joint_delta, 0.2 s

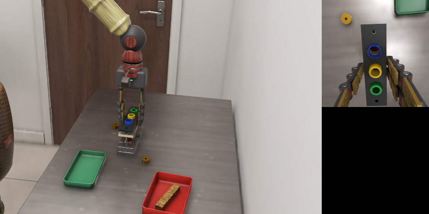R joints 1 22 30 82 0 45 -88, 649 -15 94, 1 0 -100, -100 6 -1, 47. Torso joints 243. Camera 821 -1221 747, -6 89 -45, 99 9 5

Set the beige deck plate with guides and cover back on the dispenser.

R500501500499500499500494
